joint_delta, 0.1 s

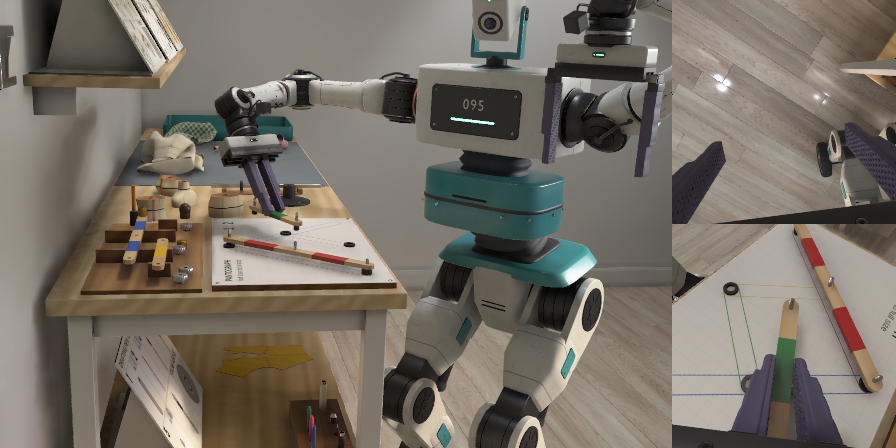R joints 97 92 -100 109 -55 71 -70, 381 -324 75, 12 62 -77, 98 -19 0, 19. L joints -33 125 54 89 119 -105 27, 426 370 272, 0 0 -100, 0 -100 0, 128. Torso joints 217. Base. Camera 1542 821 452, -74 -62 -24, -65 76 3

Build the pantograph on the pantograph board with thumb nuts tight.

R479458500538516520435481 B500500500
